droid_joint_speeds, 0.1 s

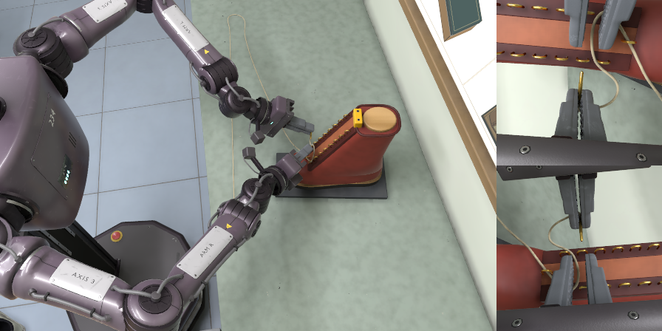R joints 80 24 -111 83 9 -11 20, 649 102 144, 61 73 -31, 48 -4 87, 12. L joints 88 51 -111 104 -13 -43 20, 662 171 144, 86 -9 -49, -49 4 -87, 3. Torso joints 713. Base. Camera 565 -500 1103, -5 51 -86, 100 -3 -8

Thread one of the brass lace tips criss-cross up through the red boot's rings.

[0.00, -0.03, 0.01, -0.03, -0.02, 0.01, 0.01, 0.89, -0.01, -0.01, -0.01, -0.02, 0.02, 0.01, -0.01, 1.00, 0.000, 0.000, 0.000, 0.00]
